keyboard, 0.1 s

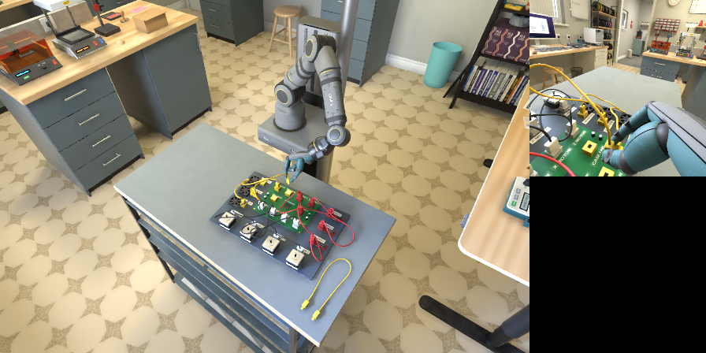R 43 805 736, -34 79 -51, -83 0 56, 1, tips 12 29 104, 13 49 106, 6 37 54. Base. Camera 1758, -4 73 68, 100 5 0

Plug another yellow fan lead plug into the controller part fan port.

> f2 x1
